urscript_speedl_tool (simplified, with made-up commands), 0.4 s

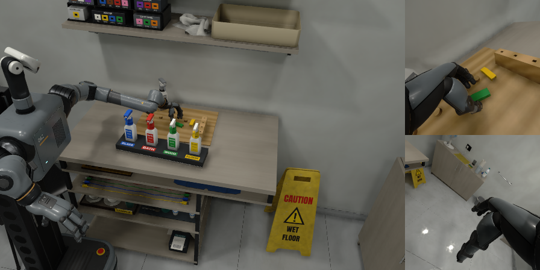R -369 841 646, 0 100 0, 99 0 -16, 96, tips 17 -13 122, 29 106 123, 6 107 125, -18 107 121. L -106 1178 1685, 26 96 -13, -48 1 -88, 45, tips 17 -16 124, 26 -78 125, 6 -78 125, -13 -41 66. Base. Camera 2051, 2 61 79, 100 -4 0

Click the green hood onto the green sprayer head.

right: speedl(in_tool([0.000, 0.000, 0.000, 0.00, 0.00, 0.00]), a=5)
right: rq_move(0)
right: set_thumb([0.000, 0.000, 0.000])
right: set_index([0.000, 0.000, 0.000])
right: set_middle([0.000, 0.000, 0.000])
right: set_ring([0.000, 0.000, 0.000])
left: speedl(in_tool([-0.001, -0.002, 0.013, 0.00, 0.00, 0.00]), a=5)
left: rq_move(161)
left: set_thumb([0.000, -0.013, 0.000])
left: set_index([0.000, 0.014, 0.000])
left: set_middle([0.000, 0.011, 0.000])
left: set_ring([0.000, 0.000, 0.000])
set_base([0.000, 0.000, 0.000])
